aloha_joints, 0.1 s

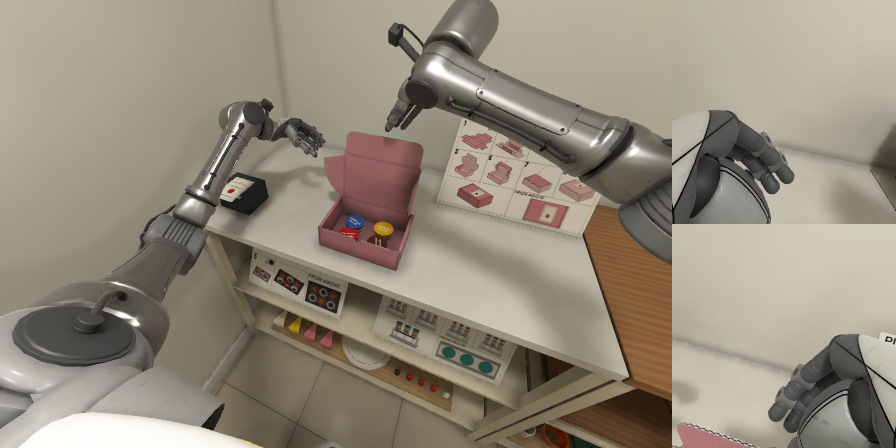R joints 90 22 -59 85 56 -75 91, 725 167 1191, 1 44 -90, 100 -2 0, 22, tips 15 31 134, 24 70 136, 6 69 136, -11 70 131. L joints 38 45 3 82 72 -67 38, 778 397 1056, 18 -78 -60, -98 -22 0, 52, tips 13 -17 134, 25 -85 135, 6 -85 136, -11 -85 131. Torso joints 730. Base. Head 25 43. Camera 132 38 1433, 66 30 -69, 42 -91 0
[0.659, 0.781, 0.045, 1.435, 1.261, -1.166, 0.667, 0.50, 0.013, -0.017, 0.134, 0.025, -0.085, 0.135, 0.006, -0.085, 0.136, -0.011, -0.085, 0.131, 1.571, 0.384, -1.032, 1.489, 0.975, -1.317, 1.589, 0.21, 0.015, 0.031, 0.134, 0.024, 0.070, 0.136, 0.006, 0.069, 0.136, -0.011, 0.070, 0.131, 0.730, 0.000, 0.000, 0.000, 0.428, 0.754]

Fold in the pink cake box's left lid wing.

[0.621, 0.732, 0.079, 1.423, 1.277, -1.102, 0.665, 0.50, 0.013, -0.017, 0.134, 0.025, -0.084, 0.136, 0.006, -0.084, 0.136, -0.011, -0.085, 0.131, 1.635, 0.301, -1.055, 1.377, 0.987, -1.336, 1.552, 0.22, 0.015, 0.031, 0.135, 0.025, 0.070, 0.136, 0.006, 0.069, 0.136, -0.011, 0.070, 0.131, 0.730, 0.000, 0.000, 0.000, 0.426, 0.755]
